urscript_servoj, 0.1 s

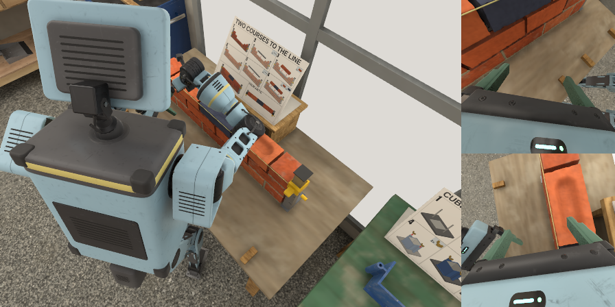R joints 80 16 -57 95 -122 83 9, 540 21 302, 30 45 -84, 83 -56 0, 110. L joints 42 26 -34 116 -113 82 -34, 405 46 207, 5 -70 -71, -100 -7 0, 110. Torso joints 475. Base. Camera -268 -403 1191, 51 13 -85, 24 -97 0
servoj([1.3920, 0.2802, -0.9901, 1.6648, -2.1258, 1.4410, 0.1528]) # right
rq_move(0) # right
servoj([0.7342, 0.4556, -0.5856, 2.0299, -1.9734, 1.4294, -0.6007]) # left
rq_move(0) # left
set_torso([0.475])
set_base([0.000, 0.000, 0.0000])

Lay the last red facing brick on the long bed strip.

servoj([1.4039, 0.2861, -0.9800, 1.6602, -2.1108, 1.4496, 0.1439]) # right
set_base([0.000, 0.000, -0.0001])
